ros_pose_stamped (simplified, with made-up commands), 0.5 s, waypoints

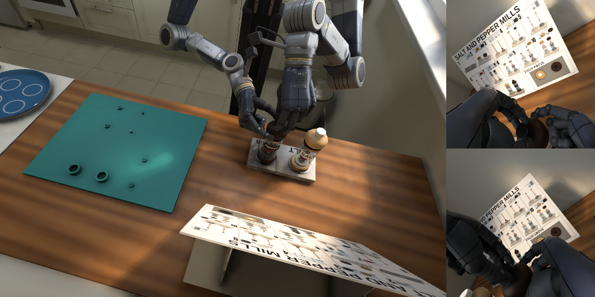R 502 122 1003, 34 92 -21, 94 -35 0, 33, tips 15 14 124, 15 80 125, 6 45 62, -10 43 55, -22 42 51. L 504 127 1033, 0 0 -100, -96 -27 0, 18, tips 15 -30 124, 24 -63 126, 6 -63 125, -10 -40 63, -21 -40 57. Base. Camera 928 48 1463, -57 -8 -82, -24 97 7
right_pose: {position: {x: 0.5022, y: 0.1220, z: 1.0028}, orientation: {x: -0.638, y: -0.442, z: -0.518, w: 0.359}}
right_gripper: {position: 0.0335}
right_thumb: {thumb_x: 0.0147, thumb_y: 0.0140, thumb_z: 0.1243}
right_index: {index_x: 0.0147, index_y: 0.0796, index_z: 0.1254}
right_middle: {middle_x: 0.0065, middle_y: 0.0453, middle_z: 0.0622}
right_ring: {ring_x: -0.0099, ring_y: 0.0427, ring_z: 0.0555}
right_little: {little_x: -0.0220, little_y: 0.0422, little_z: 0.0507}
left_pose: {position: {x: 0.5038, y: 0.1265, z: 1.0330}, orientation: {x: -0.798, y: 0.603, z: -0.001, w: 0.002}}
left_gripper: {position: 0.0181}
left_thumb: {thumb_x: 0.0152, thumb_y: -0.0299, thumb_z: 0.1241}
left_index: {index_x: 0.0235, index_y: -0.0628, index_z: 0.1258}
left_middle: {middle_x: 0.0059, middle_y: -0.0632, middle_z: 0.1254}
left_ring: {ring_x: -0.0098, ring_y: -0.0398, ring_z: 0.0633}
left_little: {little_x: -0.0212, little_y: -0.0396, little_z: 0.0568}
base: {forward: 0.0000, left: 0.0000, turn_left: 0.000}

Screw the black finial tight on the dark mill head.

right_pose: {position: {x: 0.5021, y: 0.1224, z: 1.0026}, orientation: {x: -0.639, y: -0.443, z: -0.518, w: 0.358}}
right_gripper: {position: 0.0185}
right_thumb: {thumb_x: 0.0162, thumb_y: 0.0440, thumb_z: 0.1174}
right_index: {index_x: 0.0180, index_y: 0.0501, index_z: 0.1186}
right_middle: {middle_x: 0.0065, middle_y: 0.0444, middle_z: 0.0628}
right_ring: {ring_x: -0.0101, ring_y: 0.0429, ring_z: 0.0552}
right_little: {little_x: -0.0216, little_y: 0.0422, little_z: 0.0507}
left_pose: {position: {x: 0.5038, y: 0.1276, z: 1.0324}, orientation: {x: -0.415, y: 0.910, z: 0.003, w: -0.001}}
left_gripper: {position: 0.0028}
left_thumb: {thumb_x: 0.0154, thumb_y: -0.0368, thumb_z: 0.1225}
left_index: {index_x: 0.0228, index_y: -0.0587, index_z: 0.1248}
left_middle: {middle_x: 0.0061, middle_y: -0.0592, middle_z: 0.1239}
left_ring: {ring_x: -0.0098, ring_y: -0.0398, ring_z: 0.0586}
left_little: {little_x: -0.0209, little_y: -0.0402, little_z: 0.0536}
